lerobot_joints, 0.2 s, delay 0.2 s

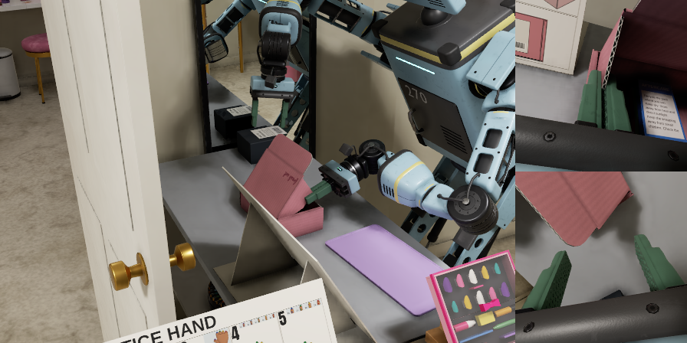R joints 149 19 -123 91 115 -66 -14, 558 -99 243, 14 2 -99, 95 -28 13, 66. L joints 66 28 -74 118 -24 -86 79, 539 98 101, 94 5 -33, 6 -100 0, 2. Torso joints 402. Base. Camera 1192 1344 875, -34 -83 -44, -92 40 -3
{"right_j1.pos": 149.4, "right_j2.pos": 19.1, "right_j3.pos": -123.1, "right_j4.pos": 90.7, "right_j5.pos": 115.1, "right_j6.pos": -66.0, "right_j7.pos": -14.1, "right_grip.pos": 60, "left_j1.pos": 66.0, "left_j2.pos": 28.2, "left_j3.pos": -73.9, "left_j4.pos": 117.8, "left_j5.pos": -24.2, "left_j6.pos": -86.0, "left_j7.pos": 78.6, "left_grip.pos": 2, "t1.pos": 402.1, "forward.pos": 0.0, "left.pos": 0.0, "turn_left.pos": 0.0}

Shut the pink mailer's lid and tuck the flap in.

{"right_j1.pos": 142.5, "right_j2.pos": 9.5, "right_j3.pos": -116.4, "right_j4.pos": 75.9, "right_j5.pos": 119.2, "right_j6.pos": -75.7, "right_j7.pos": -31.9, "right_grip.pos": 67, "left_j1.pos": 65.9, "left_j2.pos": 28.3, "left_j3.pos": -73.9, "left_j4.pos": 117.8, "left_j5.pos": -24.5, "left_j6.pos": -85.8, "left_j7.pos": 78.9, "left_grip.pos": 0, "t1.pos": 402.0, "forward.pos": 0.0, "left.pos": 0.0, "turn_left.pos": 0.0}
